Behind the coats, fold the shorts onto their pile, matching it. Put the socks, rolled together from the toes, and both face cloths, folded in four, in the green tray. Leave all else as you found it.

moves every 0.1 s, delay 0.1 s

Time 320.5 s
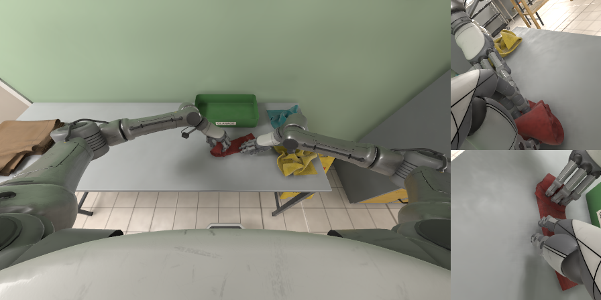C557 R547663349515599497404515523040t530605601i529655605m505667608r481657606e631592293 L491659357507600499403507522030t515469633i525423635m507422635r488425631e396591315 E500557

L496501500t499502500
L496501500t499503500
Rm500489512 Li500501500m500501500
Rm500488512
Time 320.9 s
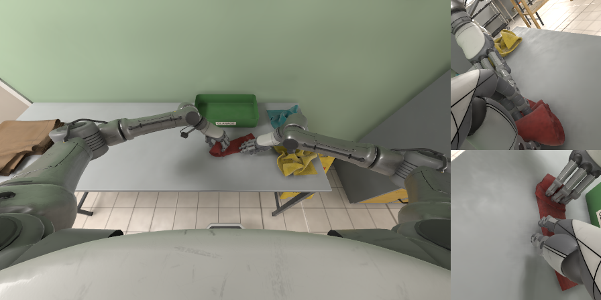C557 R547663349515599497404515523040t530605601i529655605m505667609r481657606e631592293 L491659357507600499403507522033t515472633i525423635m507423635r488427632e395591315 E500557

hold
Lt500501500
Rm500488512 Lt500499500i500502500
L497501500t500495500i500504500m500503500
Lt500490499i499507499m500504500
Rm500487513 Lt500490498m500504499
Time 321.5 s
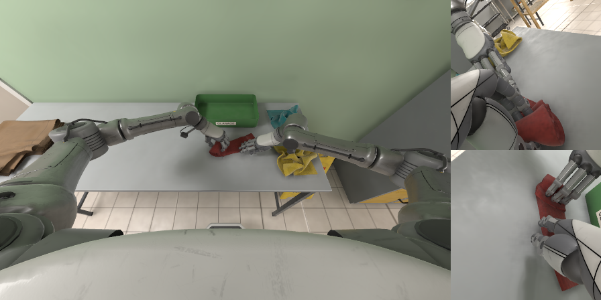C557 R547663349515599497404515523040t530605601i529655605m505666609r481657606e631592293 L490659357507600499403507522028t515469633i525425635m507424635r488428632e395591315 E500557

L497502500t500492498i499507499m500505499r500503500
Lt500494499i500506499
L497501500t499496499i500506499m500504500r500503500
L496501500t499496499m500504500r500503500
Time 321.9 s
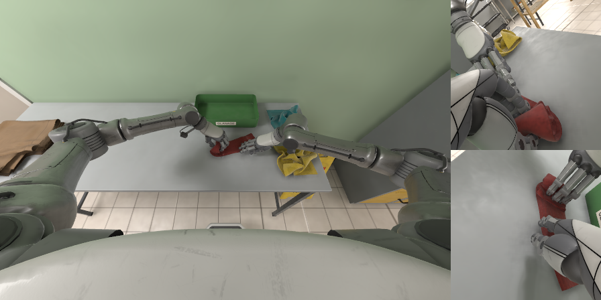C557 R547663349515599497404515523040t530605601i529655605m505666609r481657606e631592293 L490659357507600499403507522017t517462632i525429635m507427634r488430632e395591315 E500557

Rm500486513 Lt499496499i499506499m500504500r500503500
Lt499496499
Lt499496499i500506499m500504499r500503500
Rm500487513 Lt499496499
Lt500495499
Lt500495499i499505499m500503500r500502499
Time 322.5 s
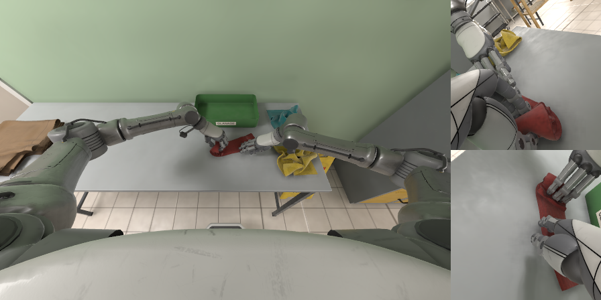C557 R547663349515599497404515522040t530605601i529655605m505666609r481657606e631592293 L490659357507600499403507522013t517460632i525432635m507430635r488434632e395590315 E500557

Rm500486514 Lt500495499i499506499
Lt500495499m500504500r500502499
Lt500494498i499506498r500503500
Lt500494498i499507498m500504499
Lt500494498
Lt500494498
Lt500494498
Lt500494498
Lt500494498
Lt500494498
Rm500485514 Lt500494498
Lt500494498
R503503498 L498501499500499503500t500494498
R504501498 L499499499501499505500t500494498
R505499498498501497500 L500497499502499507500t500494498
